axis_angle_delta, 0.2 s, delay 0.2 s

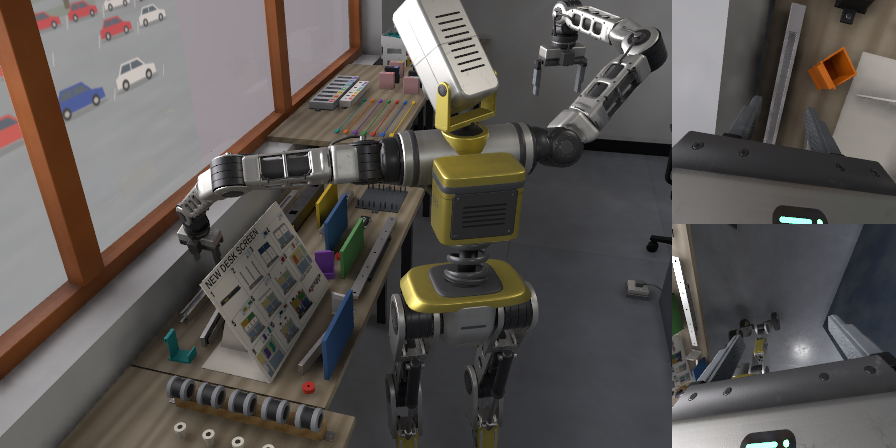R 421 -380 507, 0 0 -100, 0 -100 0, 110. L 301 646 125, 32 -4 -95, -41 -91 -10, 56. Base. Camera -1192 391 1055, 87 -7 -50, -10 -99 -4

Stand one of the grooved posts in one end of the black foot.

right position: 0.0 0.0 0.0
left position: 1.0 0.3 -5.9; rotation: 0.84 0.55 -0.01 3.6
base: 0.0 0.0 0.0
